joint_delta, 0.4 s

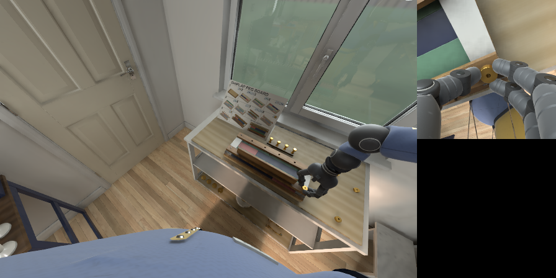R joints 106 67 -128 132 -68 -11 -68, 497 -394 832, 0 0 -100, -78 -62 0, 13, tips 0 -19 176, 15 17 177, -15 15 177. Torso joints 704. Base. Camera 130 10 1516, 63 15 -76, 23 -97 -1

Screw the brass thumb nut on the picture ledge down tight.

R498501505498497503702487t500513495i500489497m500491497 T498 B500500500
